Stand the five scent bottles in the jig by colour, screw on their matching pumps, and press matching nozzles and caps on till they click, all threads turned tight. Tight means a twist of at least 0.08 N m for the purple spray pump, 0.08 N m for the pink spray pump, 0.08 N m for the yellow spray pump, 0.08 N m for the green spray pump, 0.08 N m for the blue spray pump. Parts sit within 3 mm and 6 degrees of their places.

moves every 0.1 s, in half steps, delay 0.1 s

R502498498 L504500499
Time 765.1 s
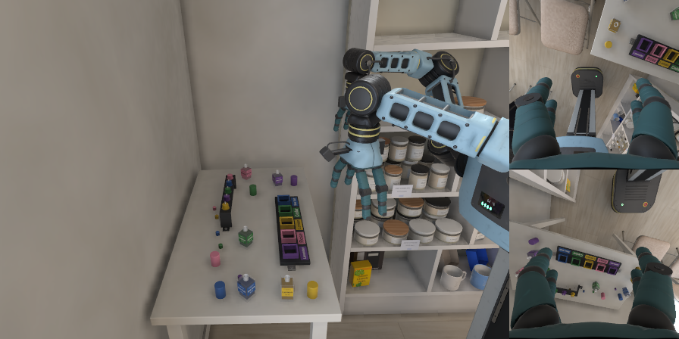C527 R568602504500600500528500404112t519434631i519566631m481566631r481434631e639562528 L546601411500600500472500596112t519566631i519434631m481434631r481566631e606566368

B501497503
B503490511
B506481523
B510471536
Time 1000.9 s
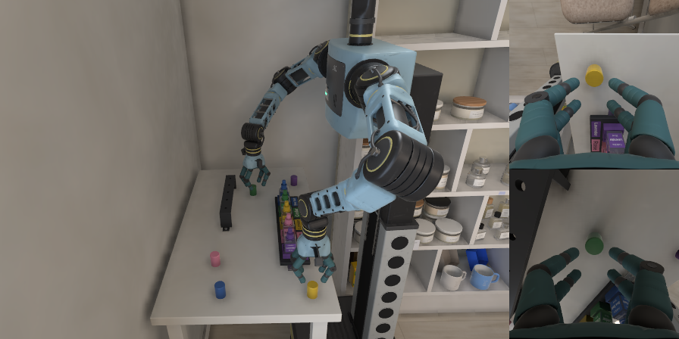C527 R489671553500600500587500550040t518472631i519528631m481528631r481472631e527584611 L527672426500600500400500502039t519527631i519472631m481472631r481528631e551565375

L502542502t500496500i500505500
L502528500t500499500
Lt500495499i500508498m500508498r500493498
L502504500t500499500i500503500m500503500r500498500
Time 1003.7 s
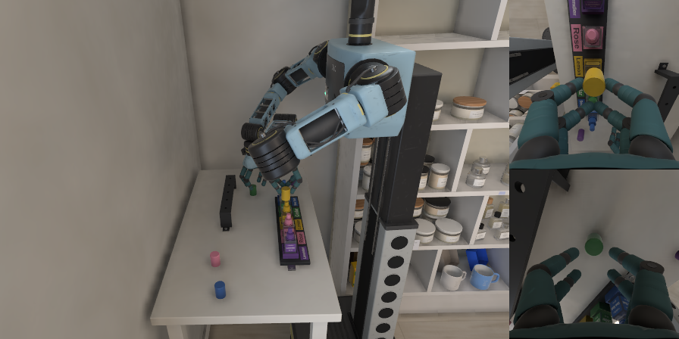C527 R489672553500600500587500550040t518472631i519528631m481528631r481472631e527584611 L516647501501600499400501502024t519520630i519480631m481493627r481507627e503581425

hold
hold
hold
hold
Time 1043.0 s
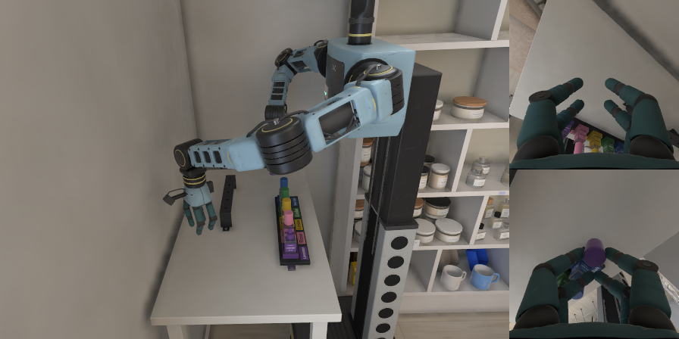C527 R509654551500600500568500573024t518481630i519521631m481507627r481493627e531567620 L451646452500600500444500583029t519523631i519477631m481477631r481523631e507567405

R459464367500454502500
R476470362500454502500e392516389
R487474357500452502500
R500478356500452502500
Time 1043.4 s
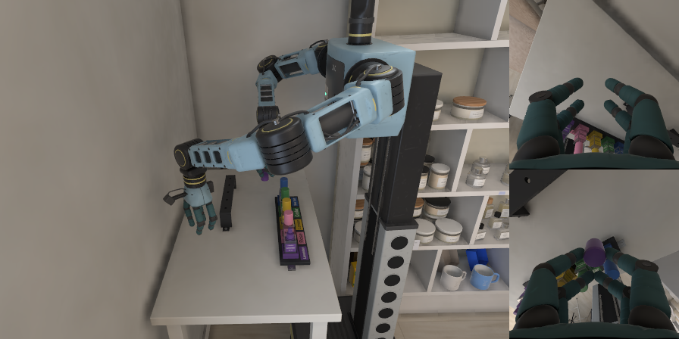C527 R502649529500600500547500588024t518481630i519521631m481507627r481493627e512571604 L451646452500600500444500583029t519523631i519477631m481477631r481523631e507567405

R510482355498452500500
R520486357498454500500
R528488359498456500500
R535490360498456502500
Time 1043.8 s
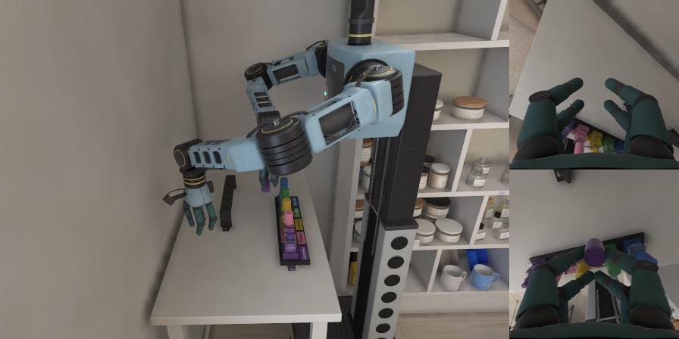C527 R504646505500600501521499598024t518481630i519521631m481507627r481493627e499573582 L451646452500600500444500583029t519523631i519477631m481477631r481523631e507567405

R543494362498458502500
R549498363498460502500
R554500368498464502500
R555506376498468500500
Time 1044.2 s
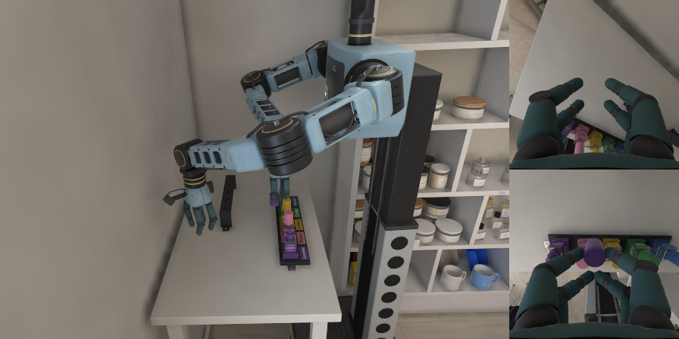C527 R511645479500600501495499600024t518481630i519521631m481507627r481493627e496576552 L451646451500600500444500583029t519523631i519477631m481477631r481523631e507567405

R555510388498474500500t500509497i500482494
R544516414498480500500
R533520441498486502500
R519516471
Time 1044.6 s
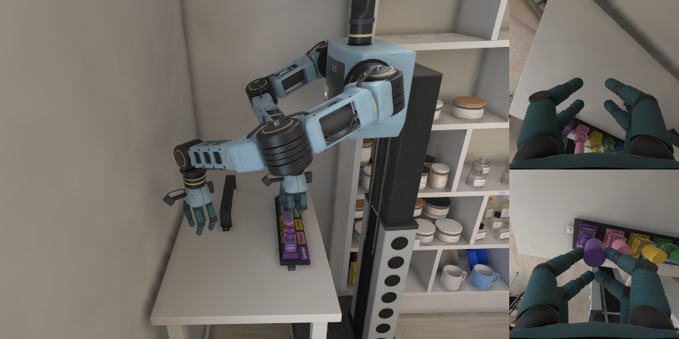C527 R519647463500600501481499598024t518480630i519520631m481507627r481493627e501578536 L451646451500600501444499583029t519523631i519477631m481477631r481523631e507567405

R510510490
hold
hold
hold
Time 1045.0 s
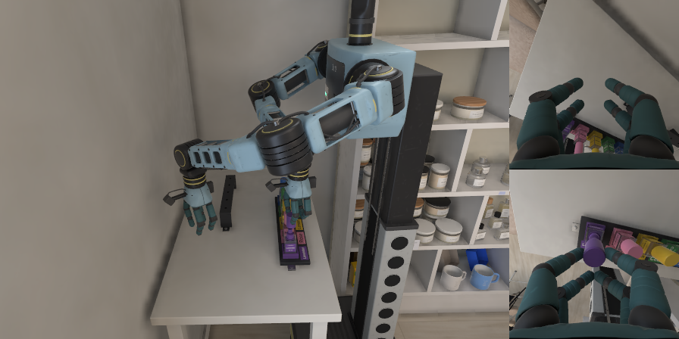C527 R520649462499600500480500598024t518480630i519520631m481507627r481493627e502579534 L451646451500600500444500583029t519523631i519477631m481477631r481523631e507567405

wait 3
R501500504
hold
R501500504
hold
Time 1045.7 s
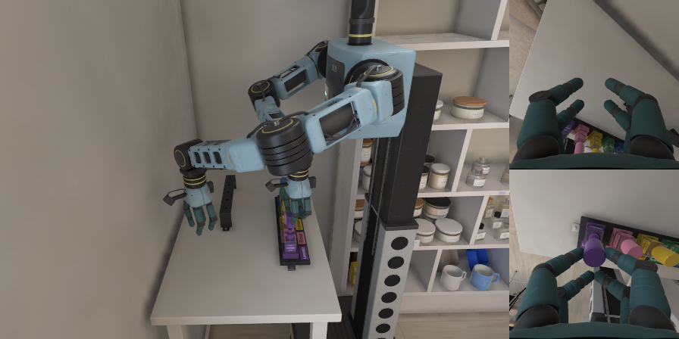C527 R520649462499600500480500598024t518480630i519520631m481507627r481493627e502579534 L451646451500600500444500583029t519523631i519477631m481477631r481523631e507567405

hold
R502512502t500516495i500474489m500489495r500511495
R500526502t500522490i500465481m500481488r500519488
R500544502t500523490m500481488r500519488
R500552500t500518493i500471486m500487493r500512493
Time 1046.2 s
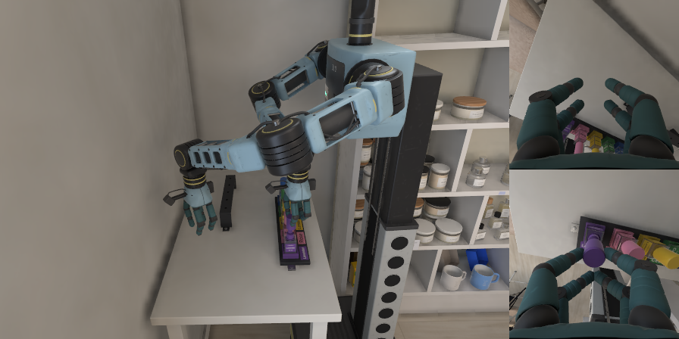C527 R520652462499600500480500598022t518481630i519520631m481505626r481495626e503580534 L451646451500600500444500583029t519523631i519477631m481477631r481523631e507567405

R502546500t500512497i500480493m500496499r500504499
R502532502t500508498i500486495m500498499r500502499
R502518502t500503499i500495498m500499499r500501499
Rt500500499i500501500m500500499r500500499
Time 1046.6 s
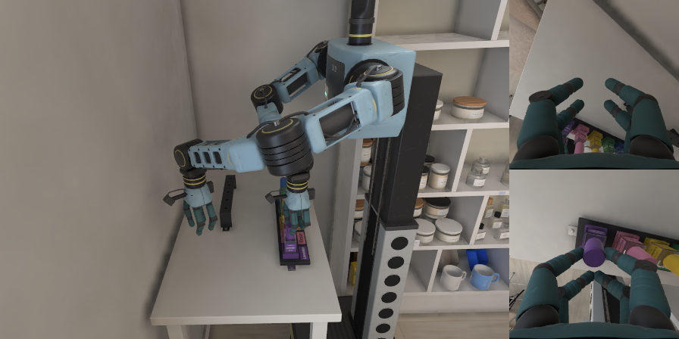C527 R520659462499600500480500598024t518480631i519520631m481506627r481494627e504583533 L451646451500600500444500583029t519523631i519477631m481477631r481523631e507567405

Rt500498500i500503500m500502500r500498500
Rt500496500i500504500m500504500r500496500
Rt500493500i500506500m500513503r500487503
Rt500494500i500504500m500514503r500486503
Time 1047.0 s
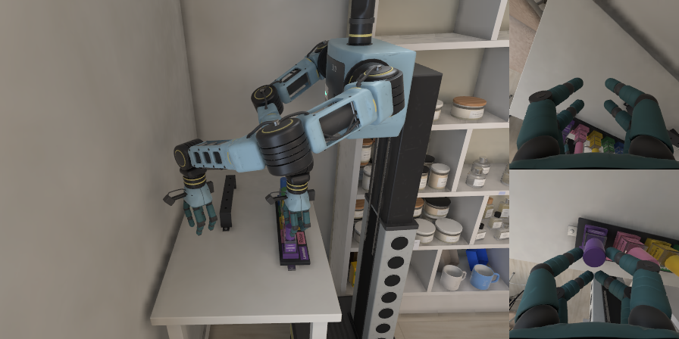C527 R520659462499600500480500598031t518477630i519524631m481509627r481491627e504583533 L451646451500600500444500583029t519523631i519477631m481477631r481523631e507567405

Rt500498500i500501500m500513503r500487503
R502494502m500509502r500491502
R502478502
R502460502t500504500i500496500m500499501r500501501
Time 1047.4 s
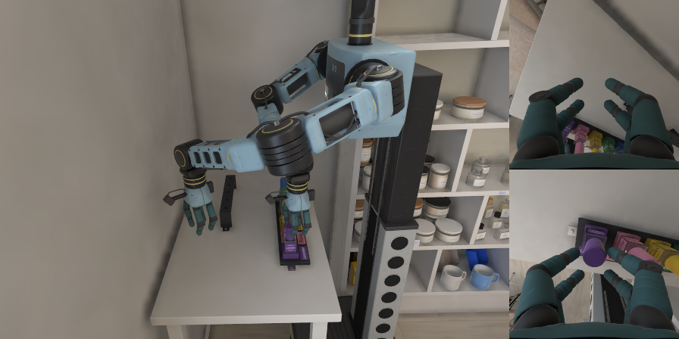C527 R520658462499600500480500598036t518473630i519526631m481524630r481476630e504583533 L451646451500600500444500583029t519523631i519477631m481477631r481523631e507567405

R504458503t500504501
R503468505498500498500t500504501i500496501
Rt500503500i500495499m500495499r500505499
R504492503t500511496i500482494m500482494r500517494
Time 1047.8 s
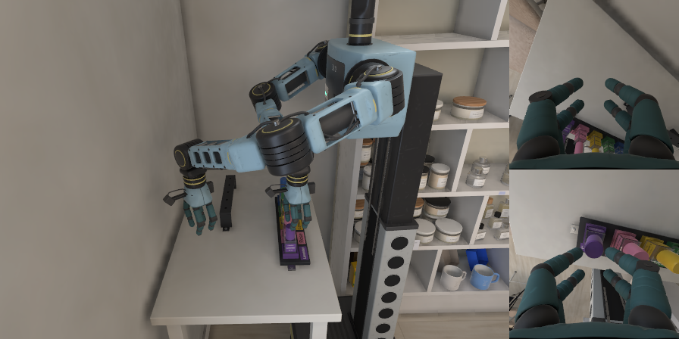C527 R520653462500600499480500598029t518478631i519522631m481522631r481478631e503581534 L451646451500600501444499583029t519523631i519477631m481477631r481523631e507567405

Rt500501500i500499500m500500501r500500501
Rt500503501i500498502m500499502r500501502
Rt500501502i500501503m500501503r500499503
R502502502t500504501i500497501m500497501r500503501
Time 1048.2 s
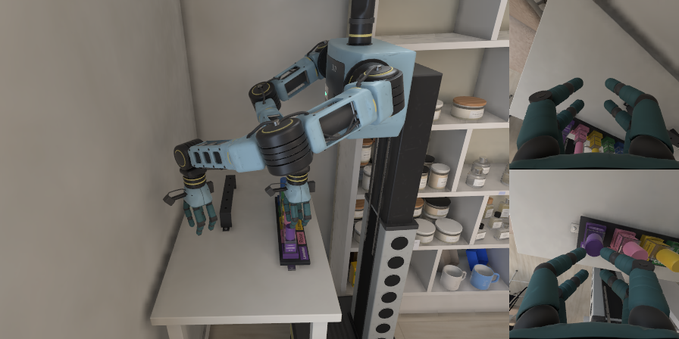C527 R520653462500600499480501598018t518482631i519516631m481517631r481483631e502580535 L451646451500600500444500583029t519523631i519477631m481477631r481523631e507567405

Rt500505500i500495500m500495500r500505500
Rt500506500i500494500m500494500r500505500
Rt500506500i500495500m500494500r500505500
Rt500505500i500495500m500495500r500505500
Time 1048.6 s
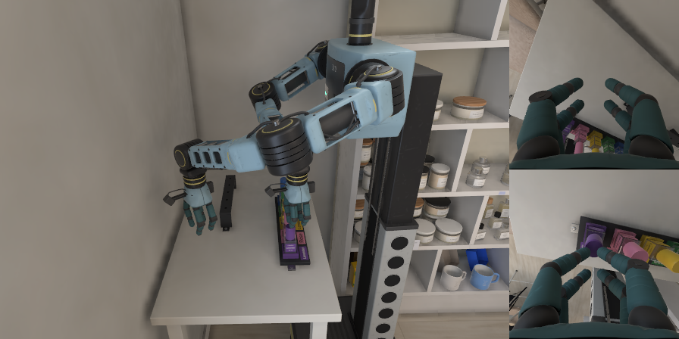C527 R520653462500600499480501598006t518489631i519511631m481511631r481488631e502581535 L451646451500600500444500583029t519523631i519477631m481477631r481523631e507567405

Rt500506500i500495500m500494500r500505500
Ri500495500r500505500
Rt500504498i500494497m500494497r500506497
Rt500507497i500490496m500490496r500510496
Rt500505498i500493497m500493497r500507497
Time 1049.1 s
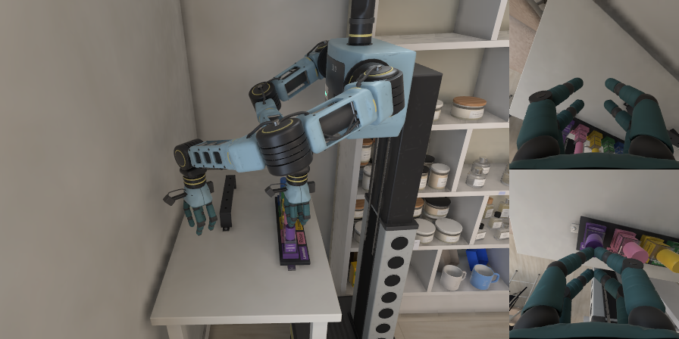C527 R520653462500600499480501598000t518494631i519506631m481505631r481493631e502581535 L451646451500600500444500583029t519523631i519477631m481477631r481523631e507567405

R504502503r500506498
R504506503
R504512503t500504498
R502518502t500503498i500494497m500494497
R502524502t500507496i500488494m500488494r500512494
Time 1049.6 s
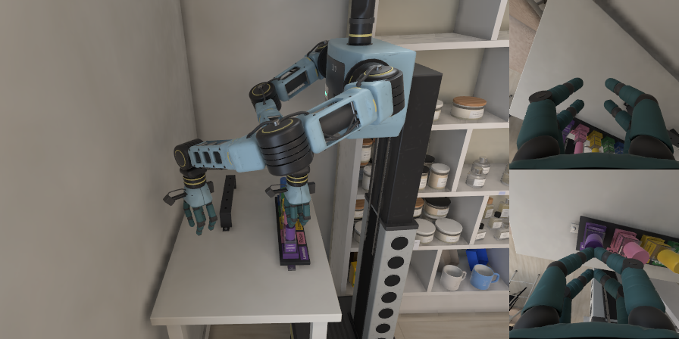C527 R520654462500600499480501598000t518494631i519506631m481506631r481493631e503581534 L451646452500600500444500583029t519523631i519477631m481477631r481523631e507567405

R502528502t500517491i500475486m500475485r500525485
R502528500t500525485i500464474m500464473r500536473
R502528500t500525485i500464474m500464472r500536473
Rt500524485
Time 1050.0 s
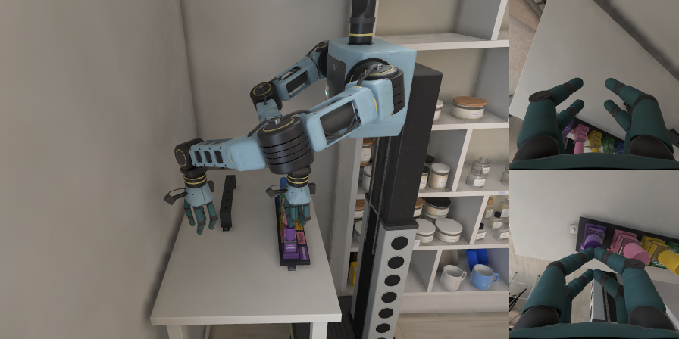C527 R520654462499600499480501598000t518496630i519505630m481504631r481495631e503581534 L451646452500600500444500583029t519523631i519477631m481477631r481523631e507567405

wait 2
R502516500t500520489i500469481m500470479r500531479
R502504500t500517491i500473484m500473482r500527483
R502488502t500515492i500476487m500476485r500524485
R502470511t500514493i500477488m500478487r500522487
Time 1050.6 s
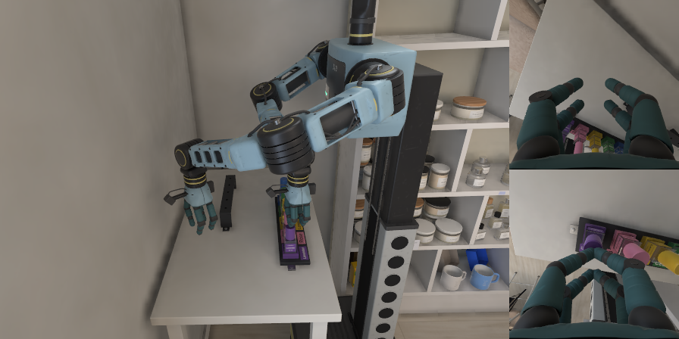C527 R520654462499600499480501598000t518496630i519505630m481504631r481494631e503581534 L451646452500600500444500583029t519523631i519477631m481477631r481523631e507567405

R501454529500500498500t500504497i500489494m500490493r500511493
R503446551t500483501i500513500m500514500r500487500
R502448569t500472502i500530501m500531501r500470501
R502450580t500470501i500532501m500532501r500469501
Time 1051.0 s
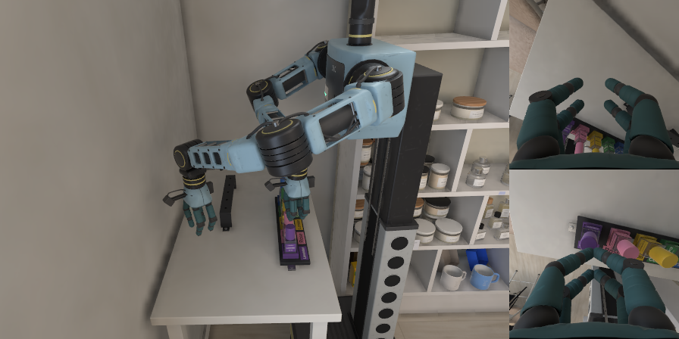C527 R520648467500600499480501598006t518487630i519509630m481510630r481490630e499577541 L451646451500600501444499583029t519523631i519477631m481477631r481523631e507567405

R499454583m500523500
R499456585
R499460583
R500464579
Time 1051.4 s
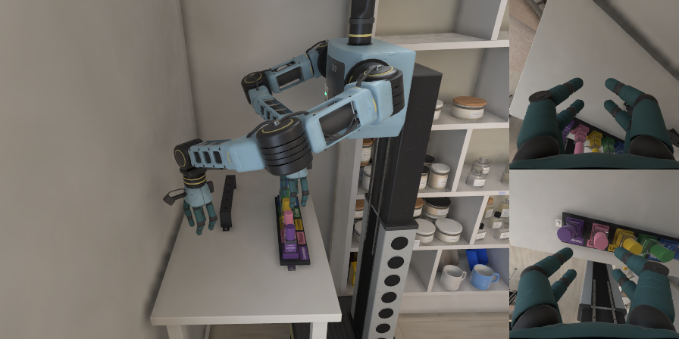C527 R519640480500600499480501598059t518462631i519537631m481537631r481463631e495573554 L451646451500600501444500583029t519523631i519477631m481477631r481523631e507567405

R501472571
R501480563
R502490547
R502498533
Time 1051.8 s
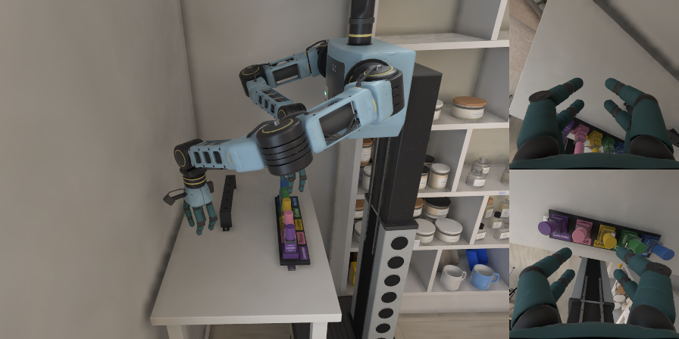C527 R519635491500600499480501598060t518462631i519538631m481538631r481462631e494570564 L451646452500600500444500583029t519523631i519477631m481477631r481523631e507567405

R503502519
hold
hold
hold
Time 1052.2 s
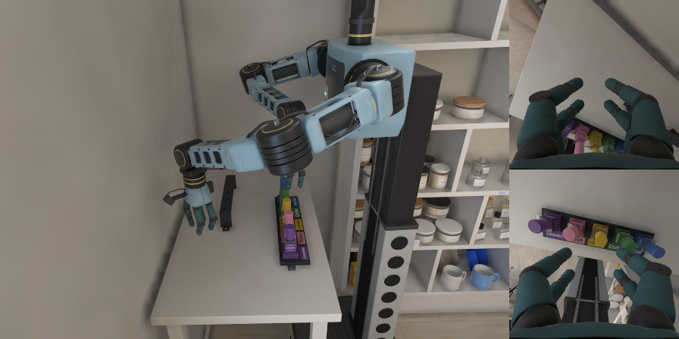C527 R519635494500600499480501598060t518462631i519538631m481538631r481462631e494570566 L451646452500600500444500583029t519523631i519477631m481477631r481523631e507567405

hold
hold
hold
hold
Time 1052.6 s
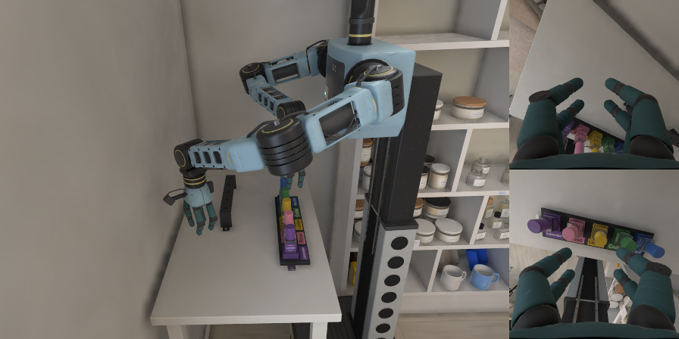C527 R519635495500600499480501598060t518462631i519538631m481538631r481462631e494570566 L451646452500600500444500583029t519523631i519477631m481477631r481523631e507567405

hold
hold
hold
hold
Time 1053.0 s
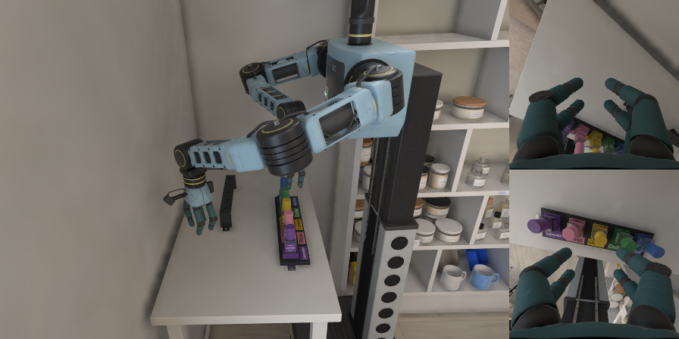C527 R519635494500600499480501598060t518462631i519538631m481538631r481462631e494570566 L451646452500600500444500583029t519523631i519477631m481477631r481523631e507567405

done
